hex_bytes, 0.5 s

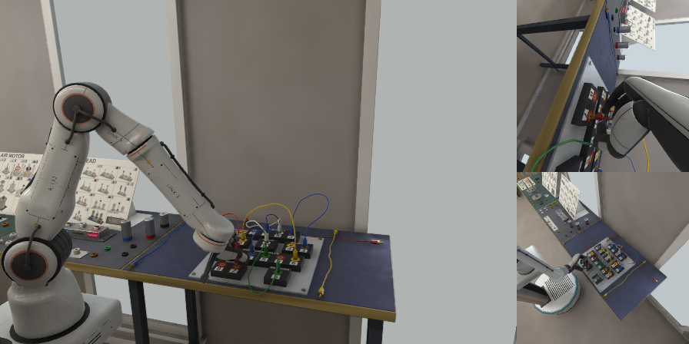R -75 567 1083, 57 64 52, -70 3 72, 12, tips 23 43 155, 25 89 157, 9 63 96, -15 60 84, -31 56 76. Base. Camera 1477, -1 26 97, 100 2 0

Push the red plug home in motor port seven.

78A7EF7B47DBA23852F0E80A8218008037EE8058017FA8518037EF85F80D7E7849800800800
